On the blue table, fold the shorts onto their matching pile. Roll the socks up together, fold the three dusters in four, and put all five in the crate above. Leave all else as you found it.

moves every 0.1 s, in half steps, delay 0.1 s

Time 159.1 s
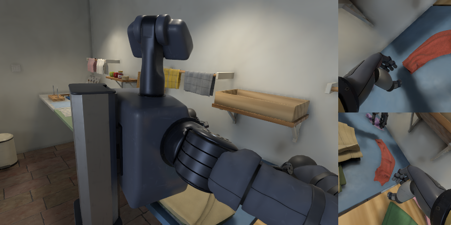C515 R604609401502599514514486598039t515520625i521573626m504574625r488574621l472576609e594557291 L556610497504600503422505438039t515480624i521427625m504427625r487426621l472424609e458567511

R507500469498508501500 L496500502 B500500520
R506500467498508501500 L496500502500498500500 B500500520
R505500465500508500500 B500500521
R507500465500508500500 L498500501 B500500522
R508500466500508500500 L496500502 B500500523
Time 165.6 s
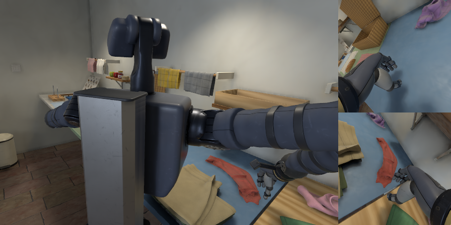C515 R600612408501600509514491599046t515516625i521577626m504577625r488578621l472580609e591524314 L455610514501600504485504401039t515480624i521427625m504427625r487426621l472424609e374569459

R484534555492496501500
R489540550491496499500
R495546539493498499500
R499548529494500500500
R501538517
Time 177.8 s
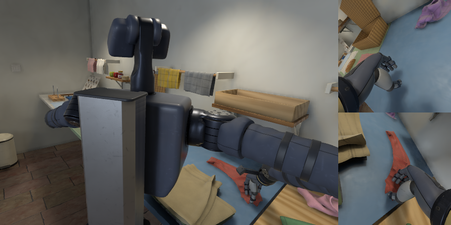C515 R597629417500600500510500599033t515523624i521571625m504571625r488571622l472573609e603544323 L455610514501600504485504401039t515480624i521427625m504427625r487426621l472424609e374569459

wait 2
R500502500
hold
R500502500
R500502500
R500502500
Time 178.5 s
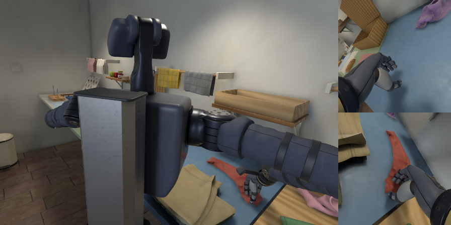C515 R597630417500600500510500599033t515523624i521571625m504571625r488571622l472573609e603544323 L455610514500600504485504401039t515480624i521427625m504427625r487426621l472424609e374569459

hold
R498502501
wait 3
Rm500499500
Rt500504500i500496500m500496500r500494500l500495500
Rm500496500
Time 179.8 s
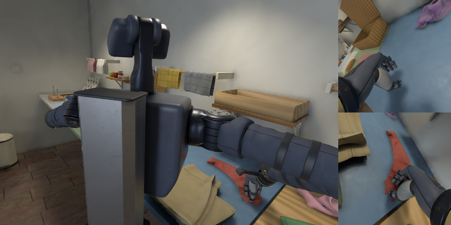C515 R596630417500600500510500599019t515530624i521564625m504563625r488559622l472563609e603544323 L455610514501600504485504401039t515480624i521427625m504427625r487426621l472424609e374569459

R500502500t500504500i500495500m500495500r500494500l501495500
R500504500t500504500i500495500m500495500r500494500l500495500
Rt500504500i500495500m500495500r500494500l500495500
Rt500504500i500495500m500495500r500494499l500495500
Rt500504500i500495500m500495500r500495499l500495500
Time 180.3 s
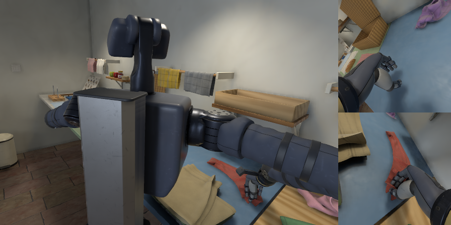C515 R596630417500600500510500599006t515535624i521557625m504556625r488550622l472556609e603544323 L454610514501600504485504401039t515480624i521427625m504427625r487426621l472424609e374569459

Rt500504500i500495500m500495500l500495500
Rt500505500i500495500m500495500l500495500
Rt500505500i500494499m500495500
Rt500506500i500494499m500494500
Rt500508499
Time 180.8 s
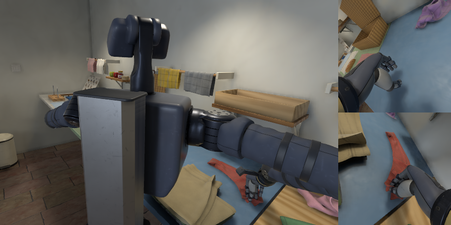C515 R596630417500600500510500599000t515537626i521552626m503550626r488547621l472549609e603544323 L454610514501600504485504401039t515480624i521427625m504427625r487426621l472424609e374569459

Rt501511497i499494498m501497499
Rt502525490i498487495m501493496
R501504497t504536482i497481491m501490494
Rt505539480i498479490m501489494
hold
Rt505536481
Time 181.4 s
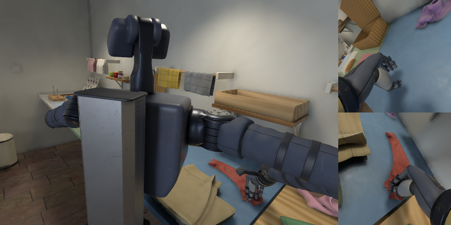C515 R596630417500600500510500599000t514541625i521551626m502548625r488547621l472549609e603544323 L455610514501600504485504401039t515480624i521427625m504427625r487426621l472424609e374569459

hold
hold
hold
R500504500
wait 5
R502498499498500501500
R503494501496500500500
R502486506493500499500
R500480506489500500500
R501474508485500500500
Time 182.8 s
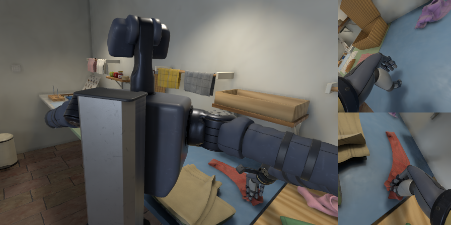C515 R597628417500600496510504599000t514541625i521551626m502548625r488547621l472549609e605542325 L455610514500600504485504401039t515480624i521427625m504427625r487426621l472424609e374569459

R501472513480500500500
R501476517476500499500
R502482521473500498500
R504488524473498498500
R502492525473498498500
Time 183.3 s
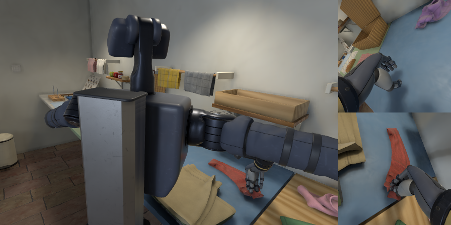C515 R597622421501597474510525596000t514541625i521551626m502548626r488547621l472549609e614542338 L455610514500600504485504401039t515480624i521427625m504427625r487426621l472424609e374569459

R502496525473498498500
R501500528471498499500
R501502528472500501500
R503504527474500500500t505535482
R503508523474498500500
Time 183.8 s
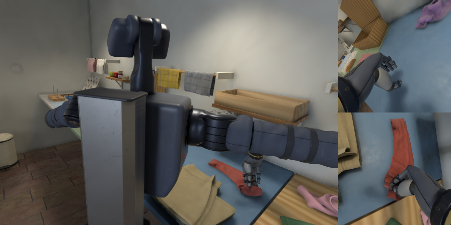C515 R598621427502587450509549586000t514541625i521551626m502548626r488547621l472549609e622544360 L455610514500600504485504401039t515480624i521427625m504427625r487426621l472424609e374569459

R501508523472498501500
R501508523474498500500
R502510521477498501500
R503508516480498500500
R501506513485498500500e500496548
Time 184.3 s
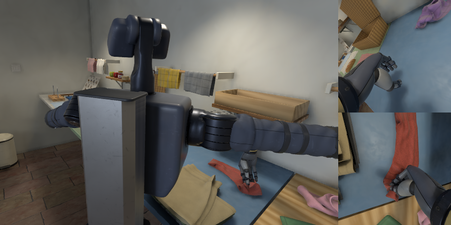C515 R598623432502572431507569572000t514542625i521552626m502548626r488547621l472549609e624546379 L455610514500600504485504401039t515480624i521427625m504427625r487426621l472424609e374569459

R501506508489500500500e499496533
R500502506494500500500
hold
R500500500
hold
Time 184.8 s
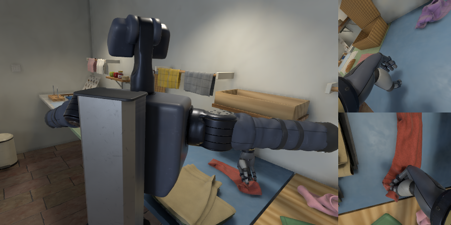C515 R599624434502567426507574567000t514542625i521552626m502548626r488547621l472549609e624546383 L455610514500600504485504401039t515480624i521427625m504427625r487426621l472424609e374569459

hold
R500502504497498499500
R501506508493498499500
R500508511492498497500
R498506512492498497500
R499506509493496499500
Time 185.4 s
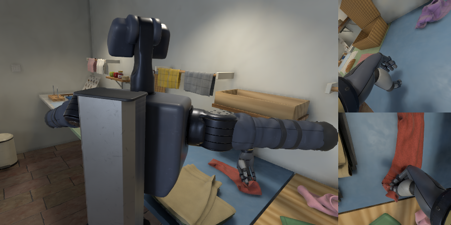C515 R599625435504564423507576564000t514542625i521552626m502548626r488547621l472549609e623546387 L455610514500600504485504401039t515480624i521427625m504427625r487426621l472424609e374569459

R500504506496498500500
R500502504497500499500
hold
hold
hold
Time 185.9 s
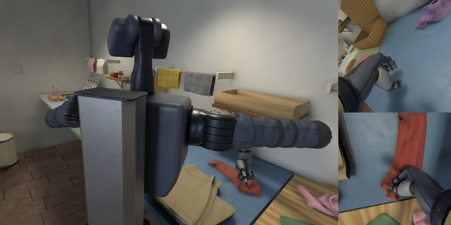C515 R599626437506561421507579561000t514542624i521551626m502548626r488547621l472549609e623547392 L455610514501600504485504401039t515480624i521427625m504427625r487426621l472424609e374569459

hold
R501498502t504529486i498483493m503494496r499504501l499503501
R502494504504498500500t502503497i500504500m501511501r498514503l496516503
R500490506509498501500t501473501i500528501m500533502r498531502l498534502
R500488506511500500500t501463500i500534500m500541501r500537500l501535499
R501486508513500499500t501462500i499531498m501530498r501527498l505521498
R502484510516500497500t500480499i500517497m502515497r502513498l503512497
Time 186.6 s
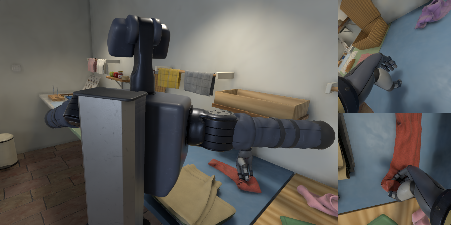C515 R599623439506567426507574567057t515511625i521582627m503584627r486584623l471586610e623546388 L455610514501600504485504401039t515480624i521427625m504427625r487426621l472424609e374569459

R500484511519500499500t500494499i500508498m501509497r501505499l501506498
R501482508521500498500m501506499
R501480502525500498500i500501500m500501500
R498482496528502499500m500498501
R500484494530502498500
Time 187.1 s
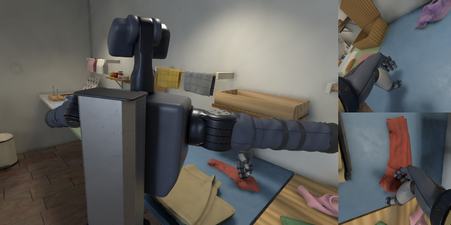C515 R599619441507581442508557582071t515505624i521590625m504591625r487589622l472591609e624544377 L455610514501600504485504401039t515480624i521427625m504427625r487426621l472424609e374569459

R500486489530500498500
R498488486530500500500m500499500
R499490483530502500500
R499492481530502498500
R498494479530502498500
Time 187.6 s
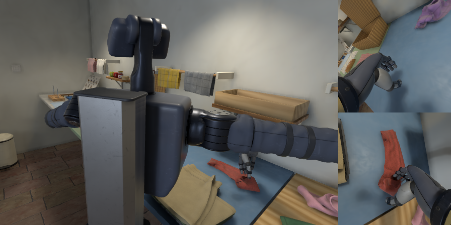C515 R599616439508594466509534594070t515505624i521589625m504590625r487589622l472591609e623544361 L455610514501600504485504401039t515480624i521427625m504427625r487426621l472424609e374569459

R498496479530500500500
R499498481530500500500
R499502481530500500500e468500429 Le500500500
R499504481530500500500
R499506483530500500500
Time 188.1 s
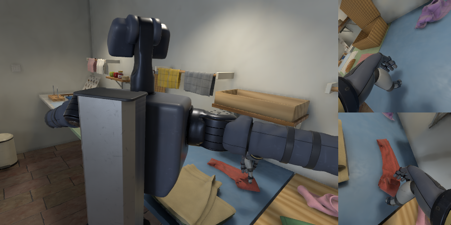C515 R599616434508600497510502600070t515505624i521589625m504590625r487589622l472591609e614543337 L455610514501600504485504401039t515480624i521427625m504427625r487426621l472424609e374569459

R499508483530500500500
R500508485527500502500
R499508487522500501500
R500506489518500501500
R500504494513500501500
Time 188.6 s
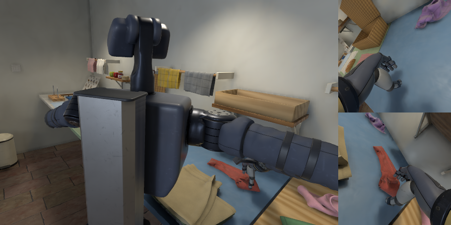C515 R598618431508598521510479597070t515505624i521589625m504590625r487589622l472591609e605545325 L455610514501600504485504401039t515480624i521427625m504427625r487426621l472424609e374569459

R498502496
hold
hold
hold
R504508505502498499500t500504500i500498500m500499500r500499500l500499500
R508514510504494500500t500508500i500495500m500498500
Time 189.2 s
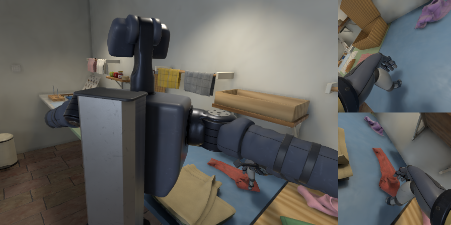C515 R598618431507597523509476597070t515505624i521589625m504590625r487589622l472591609e604547323 L455610514501600504485504401039t515480624i521427625m504427625r487426621l472424609e374569459

R511520515506492500500t500503500i500498500m500499500l500499500
R512524519508490499500t499499500m500499500
R515526520509488501500
R514526518509488501500
R511520515508492499500
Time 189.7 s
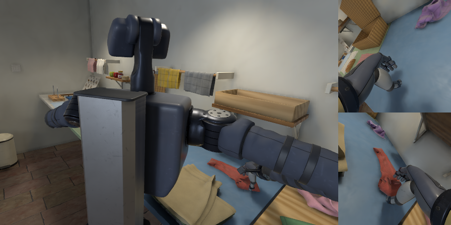C515 R601624436505595531501469595065t515507624i521587625m504588625r487588622l473586610e607550328 L455610514501600504485504401039t515480624i521427625m504427625r487426621l472424609e374569459

R506514510506494498500t500499500
R504506505
R501502502
hold
hold
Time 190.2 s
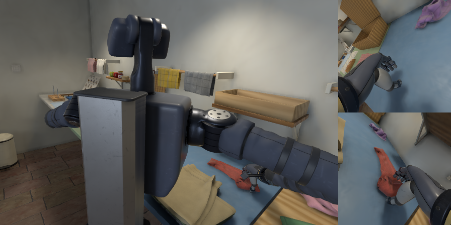C515 R603627438505594534497466594066t515506624i521587625m504588625r487588622l473586610e608552329 L455610514501600504485504401039t515480624i521427625m504427625r487426621l472424609e374569459

R500500500501500502500t500505500i500495500m500496500r500496500l499500499
R500502500t500513500i500487500m500488500r500489500l499493499
Rm500488500r500488500
R499502498502500499500t500511500i500488500m500488500r500488500
Rt500510500i500488500m500488500r500488500l500492499
Rt500509500i500488500m500488500r500487500l500488500
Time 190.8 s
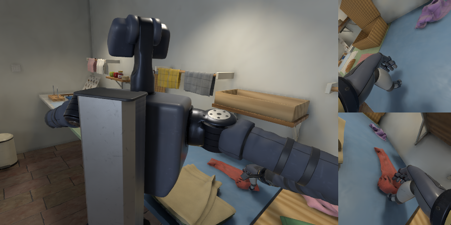C515 R603628438504594535497465594038t515520624i521572625m504574625r487575622l472579609e607553328 L455610514500600504485504401039t515480624i521427625m504427625r487426621l472424609e374569459

R500502500t500509500i500490500m500488500r500488500l500488500
R500504500503500501500t500509500i500495500m500495500r500494500
Rt500504500i500497500m500496500r500496500l500495500
Rt500504500
R499502498t501505498i500496499m500497499r500493500l500492500
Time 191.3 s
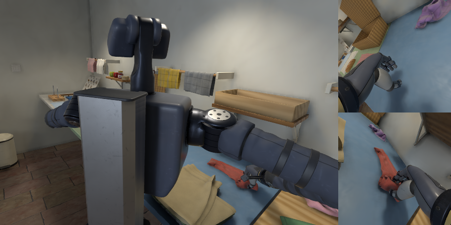C515 R603628438504593536497464593016t515531625i521561626m504562625r487562622l472565609e607554328 L455610514500600504485504401039t515480624i521427625m504427625r487426621l472424609e374569459

Rt502516495i499490497m500495498l500492500
R502502499t502521493i499487496m500493498r500494499
R502502499503500501500t501514495i499491497m500496498
R499502498t501510497i500493498m500497499
R499502498t501507498i500494498r500498500l501499500
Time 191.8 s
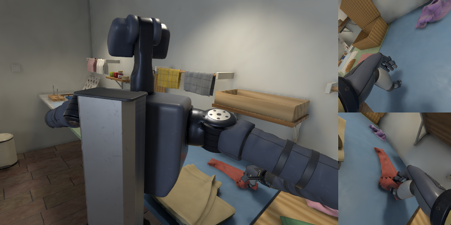C515 R603629438503593537497463593006t515537623i520558625m504558624r487555622l472556609e606555327 L455610514501600504485504401039t515480624i521427625m504427625r487426621l472424609e374569459

R500502500t501504499i500496499m500498500
R500502500t501502499l500499500
R500502500t500501500i500497500m500499500l500499500
R500502500502500499500t500501500
Rt500501500i500498500r500499500
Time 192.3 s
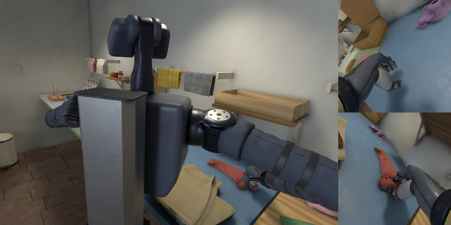C515 R603629437503593537497463593009t515534624i521558626m504558625r487553622l472555609e605556327 L455610514501600504485504401039t515480624i521427625m504427625r487426621l472424609e374569459

Rr500498500l500499500
hold
hold
Rt500501500
R500500500498500501500
R498500501496500500500
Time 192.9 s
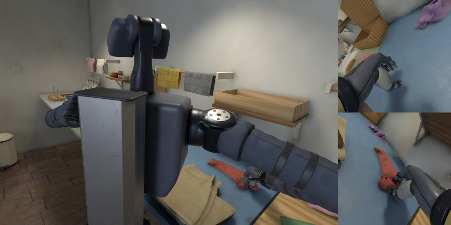C515 R603629437504593537497463593010t515533624i521557626m504558625r487552622l472554609e606556327 L455610514501600504485504401039t515480624i521427625m504427625r487426621l472424609e374569459

R499498503490500498500
R500494504486500497500
R500494504483500496500
R500492506479500496500
R499490509476502495500
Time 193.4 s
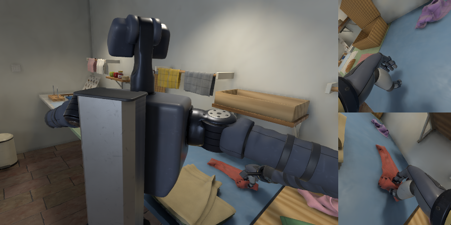C515 R603628438506597524496476597010t515532625i521557626m504558625r487552622l472554609e612547334 L455610514500600504485504401039t515480624i521427625m504427625r487426621l472424609e374569459

R498492510473502492500
R498492510471500493500
R498492510469500493500
R498492510469498493500
R498494512469498493500
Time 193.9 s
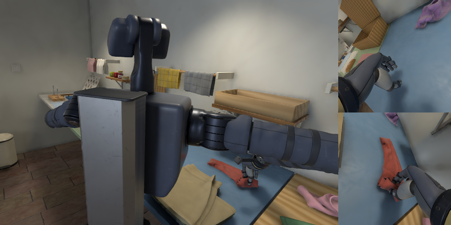C515 R602626439513599497496504600010t515532625i521557626m504558625r487552622l472554609e618542347 L455610514500600504485504401039t515480624i521427625m504427625r487426621l472424609e374569459

R500494511469498493500
R498494512469496493500
R498496512469496493500
R499498513469496493500
R499500513471496493500
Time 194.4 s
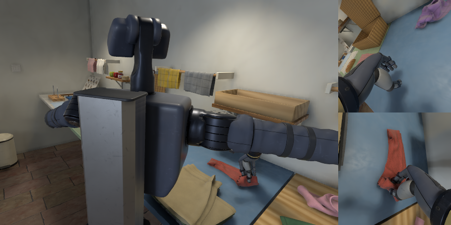C515 R602624441519593468494533594010t515532625i521557626m504558625r487552622l472554609e623545363 L455610514500600504485504401039t515480624i521427625m504427625r487426621l472424609e374569459

R499502513471496493500
R498502512469496493500
R498502512469496493500
R499504513469496493500e499498576
R498506512469494493500e496496573
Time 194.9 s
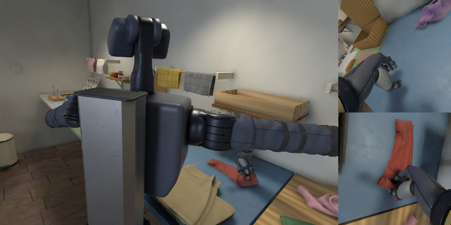C515 R602625444526579444493559580010t515532625i521557626m504558625r487552622l472554609e624546383 L455610514500600504485504401039t515480624i521427625m504427625r487426621l472424609e374569459

R498506512472494495500e492502568
R498508510474494496500e490506563
R498506510476494495500e488510555
R499506507478496494500e489508546
R498506505481496497500
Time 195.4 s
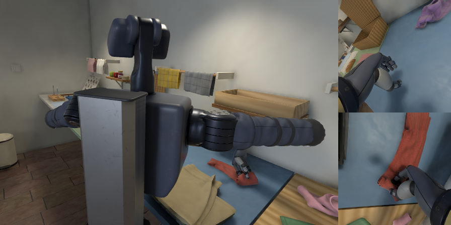C515 R602626446533561428493577563010t515532625i521557626m504558625r487552622l472554609e621547399 L455610514500600504485504401039t515480624i521427625m504427625r487426621l472424609e374569459

R498506505484496498500
R500504504488498498500
R501502502490498498500
R501502502
hold
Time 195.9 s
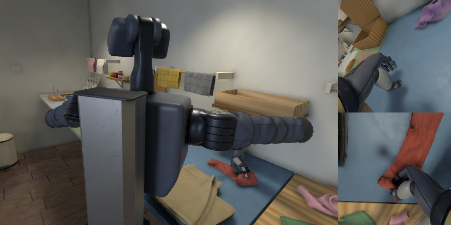C515 R602626447536553423493584554010t515532625i521557626m504557625r487552622l472554609e619548406 L455610514500600504485504401039t515480624i521427625m504427625r487426621l472424609e374569459

R500500500l500499500
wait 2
R500498504t500499500i500502500m500503501r500503500l499503501
R499496507t500488501i500514501m499515502r500513502l497514503
R498492512504500500500t500477500i500522501m500524501r499531501l499531501
R498488516509500501500t500475499i500524500m500527500r500533499l501528500
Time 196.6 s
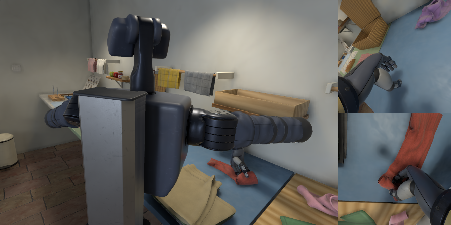C515 R602625448536554424493583555029t515522625i521568626m504566625r487565624l469567612e619548406 L455610514501600504485504401039t515480624i521427625m504427625r487426621l472424609e374569459

R498486516513498499500t500482499i500524498m500525499r501524498l502520498
R498484516516496497500i500521498m500524499r502513498l502512497
R498484516523496499500i500518498m500519499r501508499
R497482514526496500500i500513498m500514499r500504499
R499482507529496501500i500509498m500507499r499500500
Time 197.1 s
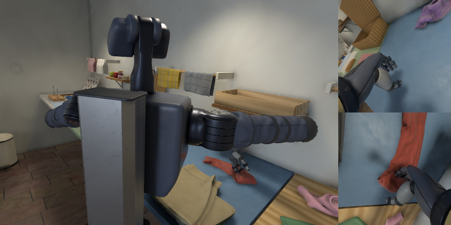C515 R601621453539566436492572569077t515504624i521595624m504597624r488592621l472591609e621546401 L455610514501600504485504401039t515480624i521427625m504427625r487426621l472424609e374569459

R501482502531498502500i500504499m500498500r500498500
R500484496533498501500i500495501m500491501
R501486493533498501500i500491502
R501490491531500502500m500494501
R502492488531500502500
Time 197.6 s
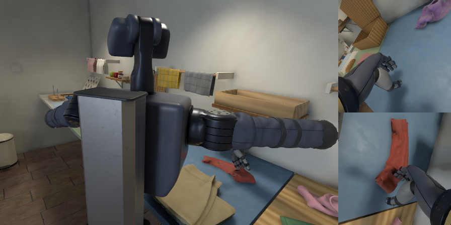C515 R601617453538583460490547588072t515504624i521591625m504591625r488590621l472592608e624545384 L455610514501600504485504401039t515480624i521427625m504427625r487426621l472424609e374569459

R503494486532500504500
R502494484531500507500
R502496484530500509500
R503498486531500511500
R503500486531500513500
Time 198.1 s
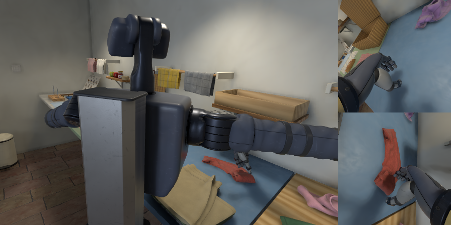C515 R602617450533593484488521597071t515504624i521590625m504590625r488590621l472592608e624544368 L455610514501600504485504401039t515480624i521427625m504427625r487426621l472424609e374569459

R502502484531500513500
R504502483531500511500
R504502483529502512500e479496439
R503502486526500511500e479502446 Le503504501
R502502488523500508500
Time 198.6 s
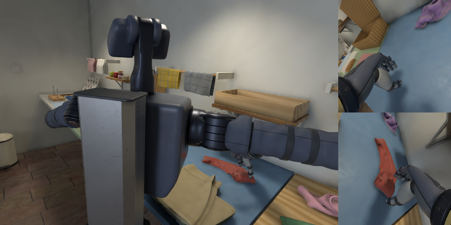C515 R602617447522597513487489599071t515504624i521590625m504590625r488590621l472592608e618543346 L455610514500600504485504401039t515480624i521427625m504427625r487426621l472424609e375569459

R503502492518500506500
R501504493511500506500
hold
hold
R500500500
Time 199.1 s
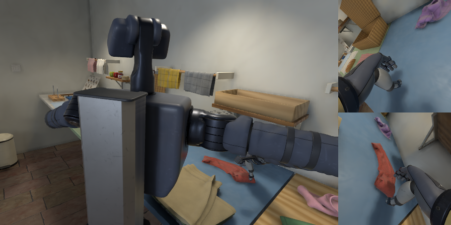C515 R602617446518596522488480597071t515504624i521590625m504590625r488590621l472592608e616543341 L455610514500600504485504401039t515480624i521427625m504427625r487426621l472424609e375569459

hold
Ri500499500r500498500l500498501
R502506504503498503500t501505500i500497500m500499500
R502514510507496506500t500502500m500498500
R502520514509496507500t500506500i500496500
R501524517512494508500t500499500i501500500
R501526517513494510500i500501500m500499500
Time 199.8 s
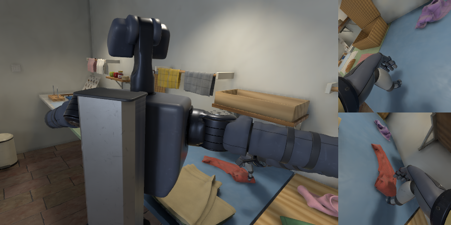C515 R602621449513595528487474596064t515508624i521586625m504588625r488588621l472590609e617545343 L455610514501600504485504401039t515480624i521427625m504427625r487426621l472424609e375569459

R503526516511494511500
R502522514509494507500
R500516511507496506500
R500508504
hold
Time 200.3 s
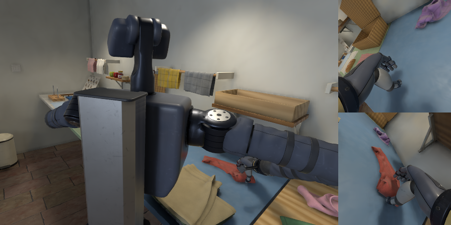C515 R602626453505593537484465592066t515506624i521587625m504587625r488588621l472590609e617551345 L455610514500600504485504401039t515480624i521427625m504427625r487426621l472424609e375569459

hold
Rt500504500i500495500m500496500r500495500l500497500
R500502500t500512500i500487500m500488500r500487500l500489500
R500502500502500499500t500512500m500488500l500489500
Rt500511500i500488500m500488500r500488500l500490500e500500500
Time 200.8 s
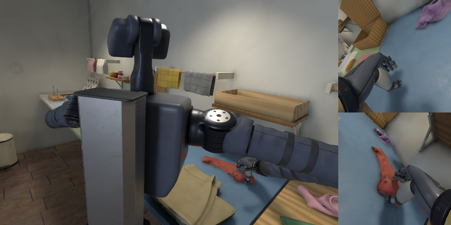C515 R602627453505593537484464592047t515515624i521577625m504578625r488578621l472580609e617551345 L455610514500600504485504401039t515480624i521427625m504427625r487426621l472424609e375569459

R500500500t500510500i500488500m500488500r500489500l500489500
R500502500t500509500i500488500m500488500r500489500l500489500
R500502500t500510500i500489500m500489500r500489500l500489500
R499502498501498502500t500510500i500495500m500495500r500496500l500495500
R499504498t500505499i500497499m500498499r500493500l501493500
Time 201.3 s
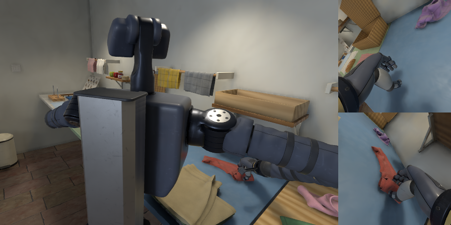C515 R602627453504593537484464592018t515529625i521562625m504562625r488563621l472565610e617551345 L455610514500600504485504401039t515480624i521427625m504427625r487426621l472424609e375569459

Rt502517495i500490497m500494498r500493500l501493500
R500502500t503526489i500483494m500490497r500492500l500492500
R500502500502500499500t502523491i500486496m500492498
R500502500t502516494i499490497r500497500
R500502500t501512496i499491497r500498500l500498500
